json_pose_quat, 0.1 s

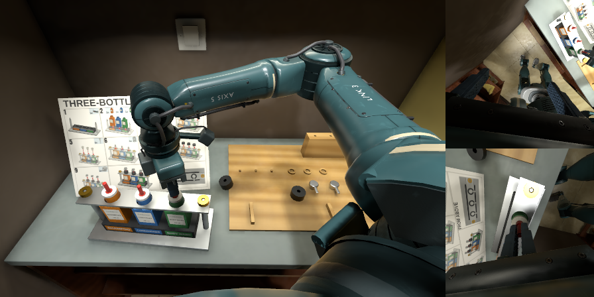R 400 -124 176, 1 0 -100, -99 15 -1, 8. L 331 253 542, 0 0 -100, 0 -100 0, 110. Base. Head -35 41. Camera 98 -48 550, 61 -43 -66, -58 -82 0
{"right": {"position": [0.400, -0.124, 0.176], "rotation": [0.003, -0.651, 0.759, -0.002], "gripper": 0.008}, "left": {"position": [0.331, 0.253, 0.542], "rotation": [0.000, 1.000, 0.000, 0.000], "gripper": 0.110}, "base": [0.000, 0.000, 0.000], "head": [-0.614, 0.721]}

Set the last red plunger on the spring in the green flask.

{"right": {"position": [0.400, -0.124, 0.170], "gripper": 0.007}, "head": [-0.611, 0.720]}
